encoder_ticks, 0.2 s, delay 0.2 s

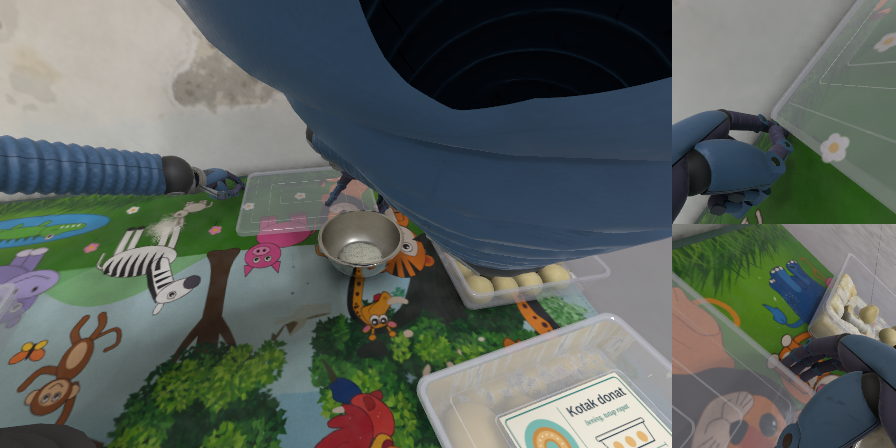R joints 60 29 -40 61 14 -79 114, 847 -450 40, 10 17 -98, -1 -99 -17, 116, tips 15 -27 139, 23 111 142, 6 111 142, -10 112 137. L joints 80 -2 -93 32 9 -21 73, 945 -104 8, 18 -6 -98, -93 31 -19, 0, tips 35 -90 107, 29 -117 143, 5 -30 68, -8 -28 62. Torso joints 12. Camera 186 -344 572, 74 -6 -67, -12 -99 -5
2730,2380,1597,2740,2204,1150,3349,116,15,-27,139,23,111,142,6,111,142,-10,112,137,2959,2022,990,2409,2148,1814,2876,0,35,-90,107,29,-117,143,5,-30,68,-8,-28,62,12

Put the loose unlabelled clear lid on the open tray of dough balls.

2721,2396,1606,2789,2210,1124,3347,108,15,-27,139,24,106,143,7,106,143,-10,112,137,2973,2061,990,2498,2160,1776,2860,0,35,-90,107,36,-118,142,5,-30,68,-8,-28,61,12
